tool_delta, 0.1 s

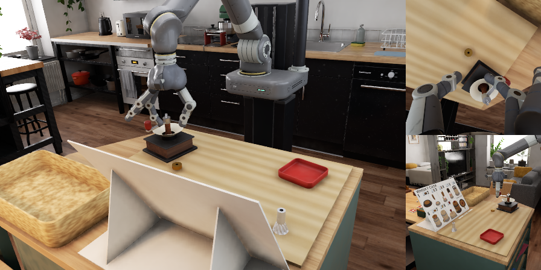R -120 373 955, -2 100 -1, -98 -2 22, 50, tips 0 -38 176, 30 125 157, 0 35 178, -30 124 157. Base. Camera 534, -2 41 91, 100 6 0

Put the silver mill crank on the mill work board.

R477512482499499517501t500499500i500500500m500501500r500500501 B500500500
